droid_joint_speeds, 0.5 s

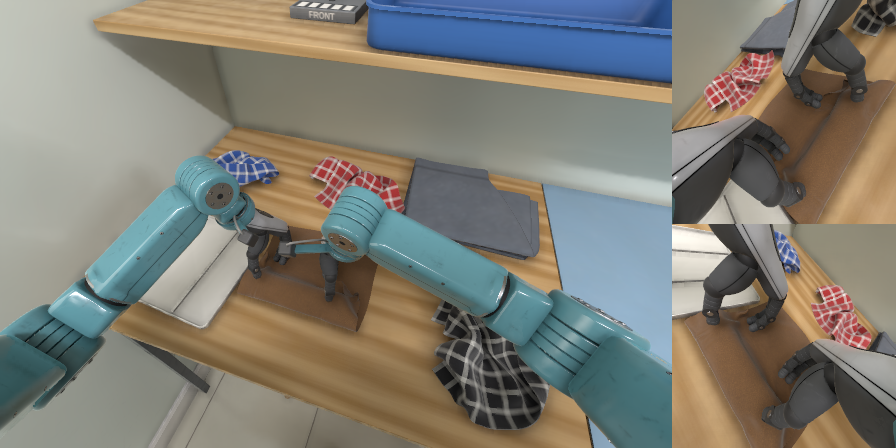R joints 60 3 -69 89 35 -91 64, 447 69 821, -33 5 -94, 93 17 -32, 47, tips 15 16 125, 21 77 125, 4 78 125. L joints 38 30 -29 105 45 -95 10, 468 191 821, -33 6 -94, -83 46 32, 46, tips 15 -16 124, 21 -77 125, 4 -78 125. Torso joints 271. Base. Head 9 49. Camera 160 12 1323, 65 10 -75, 15 -99 0

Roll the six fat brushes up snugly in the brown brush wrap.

[-0.03, 0.04, -0.21, 0.28, -0.45, -0.04, 0.21, 0.51, 0.000, 0.000, 0.000, 0.000, 0.003, 0.000, 0.000, 0.000, 0.000, -0.29, 0.13, 0.09, 0.35, -0.20, 0.36, 0.02, 0.51, 0.000, 0.000, 0.000, 0.000, -0.003, 0.000, 0.000, 0.000, 0.000, 0.000, 0.000, 0.000, 0.000, 0.00, 0.00]
